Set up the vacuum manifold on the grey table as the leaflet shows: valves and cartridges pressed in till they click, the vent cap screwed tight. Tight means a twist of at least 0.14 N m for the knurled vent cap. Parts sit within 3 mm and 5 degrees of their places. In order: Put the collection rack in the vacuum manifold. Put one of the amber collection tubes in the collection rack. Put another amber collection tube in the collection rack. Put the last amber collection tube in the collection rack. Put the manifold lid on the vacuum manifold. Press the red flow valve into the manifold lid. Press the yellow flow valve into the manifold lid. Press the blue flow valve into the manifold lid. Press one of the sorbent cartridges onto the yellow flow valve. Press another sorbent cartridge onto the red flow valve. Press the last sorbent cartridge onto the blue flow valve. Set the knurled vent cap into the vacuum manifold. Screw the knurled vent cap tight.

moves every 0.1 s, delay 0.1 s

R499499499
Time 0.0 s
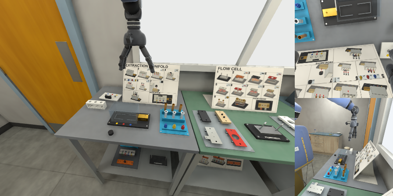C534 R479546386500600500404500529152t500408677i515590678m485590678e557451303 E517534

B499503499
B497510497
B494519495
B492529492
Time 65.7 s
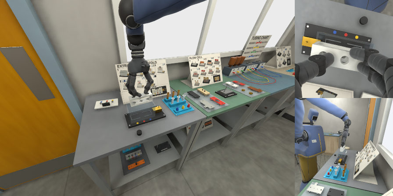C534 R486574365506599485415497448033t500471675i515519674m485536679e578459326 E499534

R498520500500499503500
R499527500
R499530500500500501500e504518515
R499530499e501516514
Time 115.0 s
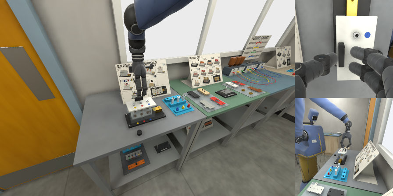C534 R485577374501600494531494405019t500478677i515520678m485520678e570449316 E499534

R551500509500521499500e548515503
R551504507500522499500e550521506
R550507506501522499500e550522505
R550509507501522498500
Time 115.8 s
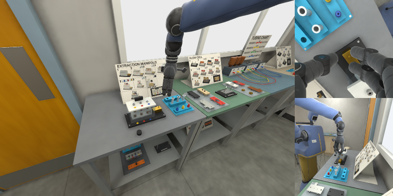C534 R528582381498600496469496405019t500478677i515520678m485520678e611465317 E499534

R549515506501522498500e534518492
R548516507501522498500e533519491
R547518507501522499500e532520492
R546521507501521499500e531521492
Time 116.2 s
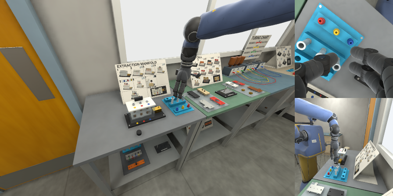C534 R549590385499600498439497421019t500478677i515520678m485520678e627473313 E499534

R543524506502521498500e528522494
R537526505502519498500e523523497
R523522503501514499500e516518500
R511516501501509499500
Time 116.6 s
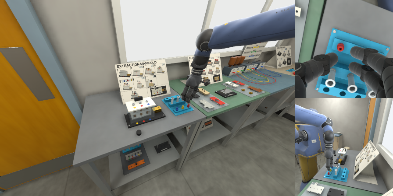C534 R567601388499600500419499442019t500478677i515520678m485520678e639483310 E499534

hold
R499501498500501499500
hold
hold
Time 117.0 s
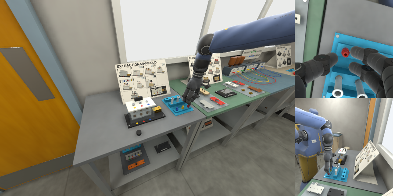C534 R569604388500600500416500446019t500478677i515520678m485520678e641485311 E499534

Rt500501500i500499500
R499501499t500504499i500497499m500497499
R499503499t500501500i500499500m500499500
R498504499t500504499i500497499m500497499e504510504
R498504499t500499500i500501500m500501500e506514505
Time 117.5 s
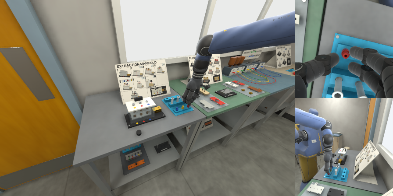C534 R569605388500600500416500446016t500480676i515519678m485519678e641486311 E499534

R499504499i500500501m500500501e507515505
R499504499t500499501i500500501e507514504
R499504499
R499504499
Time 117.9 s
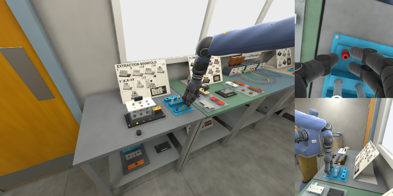C534 R568607388500600500416500446016t500480677i515519678m485519678e643491313 E499534

R499504499
R499504499
R499504499
R499504499
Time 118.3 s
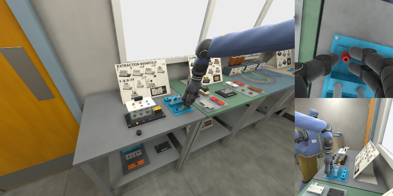C534 R568610388500600500416500446015t500480677i515518678m485519679e643492314 E499534

R499504499
R499504499
R499504499
R499498499
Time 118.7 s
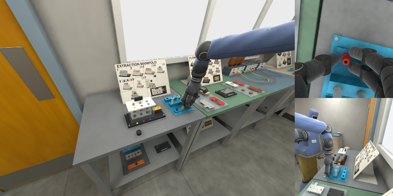C534 R568612388500600500416500446015t500480677i515518678m485518678e643493315 E499534

Ri500501500
hold
hold
hold
hold
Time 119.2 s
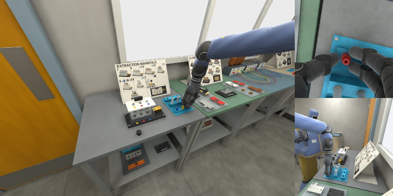C534 R568612388500600500416500446016t500480677i515519678m485519678e643494314 E499534

Rt500503500i500497500m500497500
Rt500506500i500495500m500494500
Ri500495500
R499499499t500506500i500495500m500494500
Rt500501499i500498499m500498499
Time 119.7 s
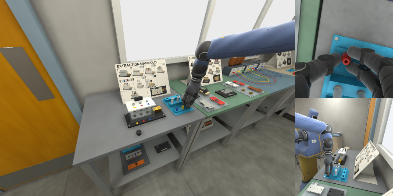C534 R568612388500600500416500446008t500484677i515515678m485514679e643493314 E499534

Rt500505498i500497499m500497499
Rt500509496i500495498m500494497
Rt500512495i500493497m500492497
hold
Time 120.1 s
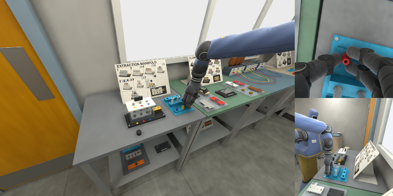C534 R569612388500600500416500446006t500485677i515514678m485513678e643493314 E499534

hold
Rm500494498
R498494498
R498488498
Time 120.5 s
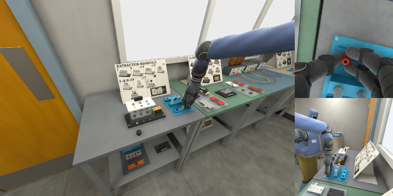C534 R569612388500600500416500446004t500485677i515513678m485512678e643493314 E499534

R498480498
R496473498
R484467496e492484496
R469463492e483479500
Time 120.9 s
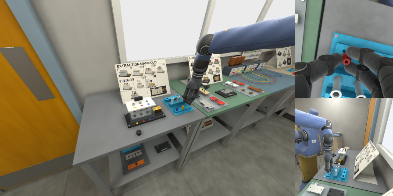C534 R567603388500600500416500446004t500486676i515513678m485512678e643491312 E499534

R458464489e478479505
R453469487e475481508
R450473486e474482510
R449477486e472484511
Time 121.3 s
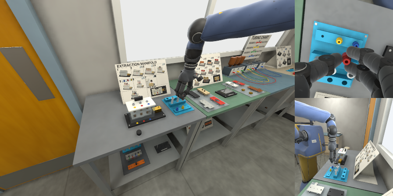C534 R550589383500600500416500446004t500486676i515513678m485512678e634481314 E499534

R448479486e471485512
R447480485e470487512
R447482485e469488512
R446484485e467489513
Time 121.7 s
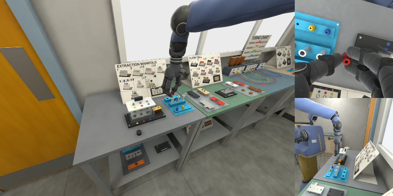C534 R527580377501600500416501446004t500486676i515514678m485512678e620473318 E499534

R446485486e466490513
R445487486e464491513
R445490485e463493514
R445493485e462495514
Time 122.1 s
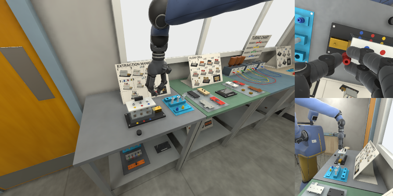C534 R504575371500600500416500446004t500486676i515514678m485512678e604467323 E499534

R452500487e467500515
R462508489e474505515
R477514493
R492518497
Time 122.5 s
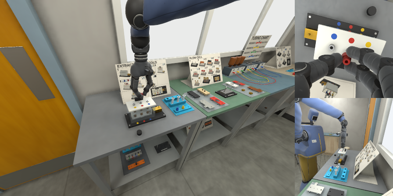C534 R486576367500600500416500446004t500486676i515514678m485512678e589465329 E499534

R500512499
R500504499
hold
hold
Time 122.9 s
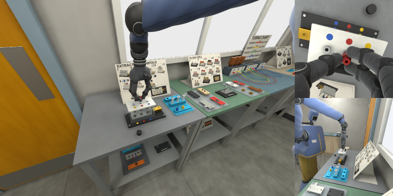C534 R485581366500600500416500446004t500486676i515514678m485512678e588468332 E499534

Rt500511495i500492497m500493497
R499501500t500516493i500488495m500489495
R498502500499500499500
R498503500i500487495
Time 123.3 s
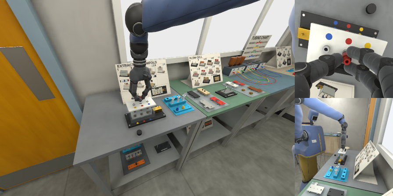C534 R485581367500600500416500446002t500487676i515514678m485511677e588469332 E499534

R498504500499500499500
R499505499
R499504499
R499504499
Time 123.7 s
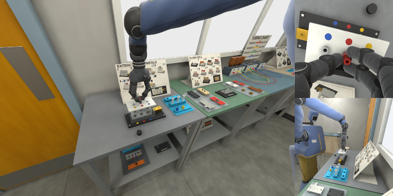C534 R485584367501600498416500446002t500487676i515514678m485510677e586470334 E499534

R499503499
R499502499
R499499499
hold
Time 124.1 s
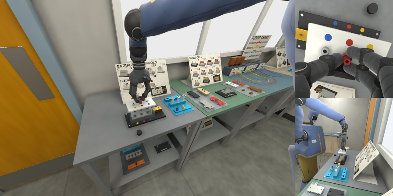C534 R485585367501600498416500446002t500487676i515514678m485510677e586470335 E499534

hold
hold
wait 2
R499500499
R499501499
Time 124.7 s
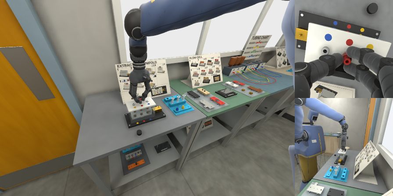C534 R485585367501600498416500446002t500487676i515514678m485510677e586470335 E499534

R499503499
R499505499
R499507499
R499509499
R499511499
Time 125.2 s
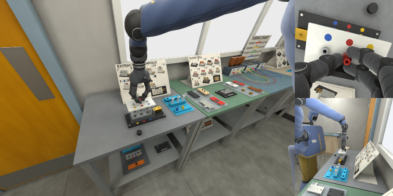C534 R485585367501600498416500446001t500487676i515513677m485510677e586471335 E499534

R499513499
R499499500500500500500
R499499499
hold
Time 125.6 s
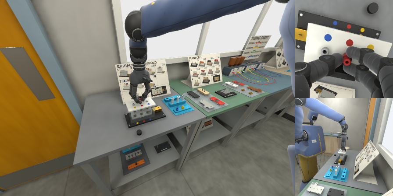C534 R485585368500600498416499446002t500487676i515513677m485510677e587471336 E499534

hold
hold
hold
R499500498500500499500
hold
